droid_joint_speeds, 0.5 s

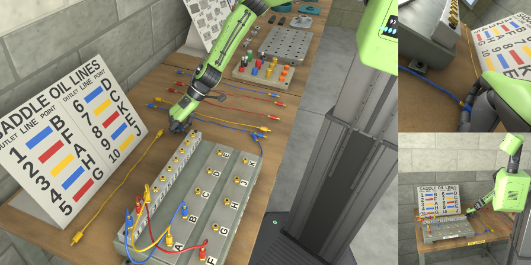R joints -45 56 92 -15 55, 254 -497 -5, 0 -16 -99, 99 -10 1, 4, tips 17 33 105, 18 61 106, 6 43 68, -10 41 61. Torso joints 868. Base. Camera 822 109 706, -56 -51 -65, -69 72 3

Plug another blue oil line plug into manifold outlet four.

[-0.01, 0.00, -0.07, 0.28, -0.64, 0.96, 0.000, 0.000, 0.000, 0.000, 0.000, 0.000, 0.000, 0.000, 0.000, 0.000, 0.000, 0.000, 0.000, 0.000, 0.000, 0.000]
